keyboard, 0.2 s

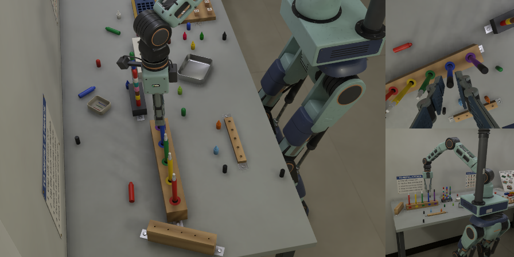R -87 965 883, 1 100 0, -4 0 100, 25. Base. Camera 1921, 0 76 65, 100 0 0

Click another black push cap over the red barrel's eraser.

> a10 r23 w1 q1 j1
